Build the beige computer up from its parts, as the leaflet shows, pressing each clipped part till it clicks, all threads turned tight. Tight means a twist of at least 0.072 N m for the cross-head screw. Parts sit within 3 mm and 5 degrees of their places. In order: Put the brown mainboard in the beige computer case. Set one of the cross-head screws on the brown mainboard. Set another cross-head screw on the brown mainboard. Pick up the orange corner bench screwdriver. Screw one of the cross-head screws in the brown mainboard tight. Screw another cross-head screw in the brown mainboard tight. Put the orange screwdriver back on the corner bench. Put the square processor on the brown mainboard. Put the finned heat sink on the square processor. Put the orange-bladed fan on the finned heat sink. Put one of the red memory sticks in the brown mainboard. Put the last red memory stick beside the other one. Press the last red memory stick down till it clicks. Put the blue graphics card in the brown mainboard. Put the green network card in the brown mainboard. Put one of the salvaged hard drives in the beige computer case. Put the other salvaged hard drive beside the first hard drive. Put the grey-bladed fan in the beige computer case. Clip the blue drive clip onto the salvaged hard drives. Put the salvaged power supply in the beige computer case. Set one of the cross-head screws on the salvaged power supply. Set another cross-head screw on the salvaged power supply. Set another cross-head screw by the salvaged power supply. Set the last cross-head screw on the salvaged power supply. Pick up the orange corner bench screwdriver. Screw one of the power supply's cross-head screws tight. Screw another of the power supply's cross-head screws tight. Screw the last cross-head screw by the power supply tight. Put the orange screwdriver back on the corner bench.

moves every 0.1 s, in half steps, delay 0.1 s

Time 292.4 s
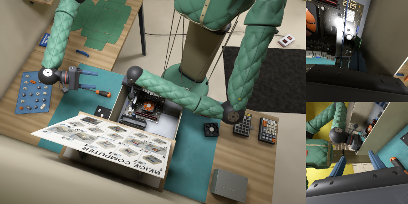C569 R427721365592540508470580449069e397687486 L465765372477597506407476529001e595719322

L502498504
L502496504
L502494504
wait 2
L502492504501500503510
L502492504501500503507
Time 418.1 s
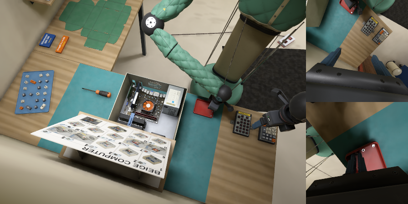C569 R589781349500600499447500415007e504690433 L612687296500600500599500511093e742622292

R458448522469502510500
R426458537448502516500
R413462547437502518500
R410460550434502518500e442492657
R411458549434502518500e456496661
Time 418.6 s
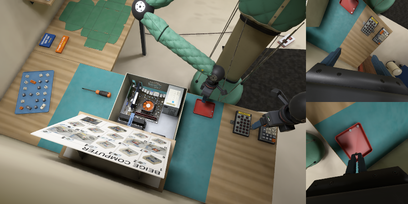C569 R573769356489592462446462424007e491685454 L612687296500600500599500511093e741622292

R411458549434502518500e469504670
R416458545434502518500e485508669
R418458543434502518500e495508664
R421458545437502518500e503504652
R423460549441500516500e511500638
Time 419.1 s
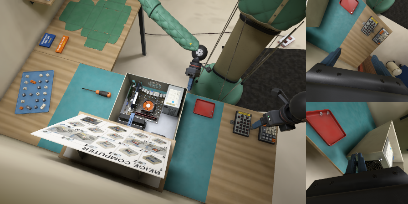C569 R550757368476553419455420461007e485686497 L612687296500600500599500511093e742622292

R422456551441500516500e515496624
R424456552441502516500e516496601
R434464540448502516500e512498564
R454478507466500511500
R470488480481500507500
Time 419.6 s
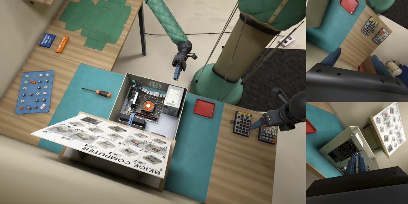C569 R530746380471506404466406504007e488685526 L612687297500600500599500511093e742622292

R484494477492500502500
R492498487
R498498496499500502500
hold
hold
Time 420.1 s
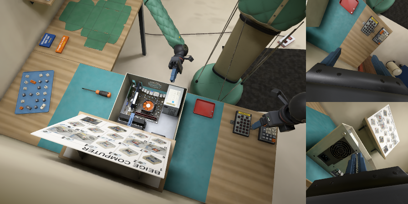C569 R526745376471500404468406510007e488686526 L612687296500600500599500511093e742622292

hold
R501500484
R497500469
R497500469
R496500481
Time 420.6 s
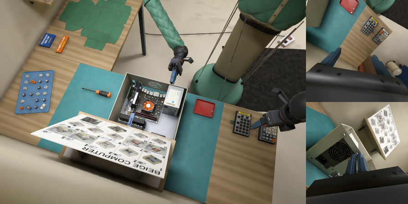C569 R526745372471500404468406510007e488687523 L612687296500600500599500511093e742622292

R501500491
hold
hold
hold
hold
